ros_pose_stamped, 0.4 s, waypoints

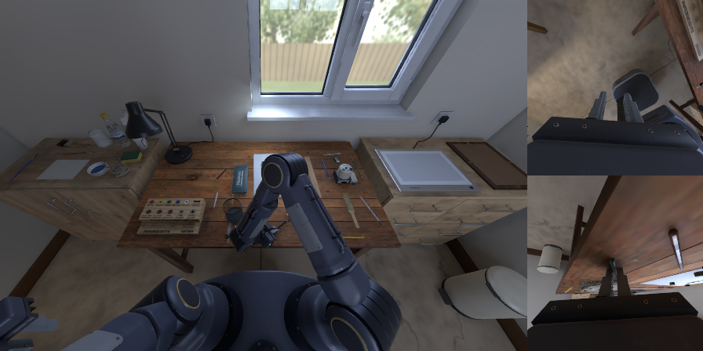R 369 -47 17, 43 -56 -71, 79 61 0, 7. L 29 474 284, 0 0 -100, 77 -64 0, 31. Base. Head 0 50. Camera 48 2 780, 64 0 -77, 0 -100 0
right_pose: {position: {x: 0.3689, y: -0.0474, z: 0.0166}, orientation: {x: 0.406, y: 0.830, z: -0.170, w: 0.344}}
right_gripper: {position: 0.0067}
left_pose: {position: {x: 0.0289, y: 0.4744, z: 0.2838}, orientation: {x: 0.906, y: 0.423, z: -0.001, w: 0.001}}
left_gripper: {position: 0.0309}
base: {forward: 0.0000, left: 0.0000, turn_left: 0.000}
head: {pan: 0.000, tilt: 0.871}

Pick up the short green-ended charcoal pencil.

right_pose: {position: {x: 0.3658, y: -0.0436, z: 0.0160}, orientation: {x: 0.402, y: 0.833, z: -0.169, w: 0.341}}
right_gripper: {position: 0.0217}
left_pose: {position: {x: 0.0290, y: 0.4733, z: 0.2843}, orientation: {x: 0.906, y: 0.423, z: 0.000, w: 0.001}}
base: {forward: 0.0001, left: -0.0001, turn_left: 0.000}
